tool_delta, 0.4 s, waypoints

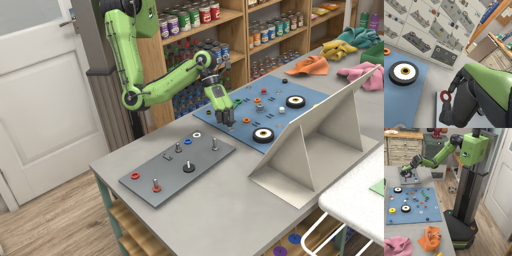R 35 674 1052, -1 100 0, 34 0 -94, 11, tips 17 28 107, 18 64 108, 6 44 68, -10 42 60. Base. Camera 760, -6 54 84, 99 12 0

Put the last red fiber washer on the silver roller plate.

R500500500500500500497t500501499i500497499m500500499r500500500 B500500423
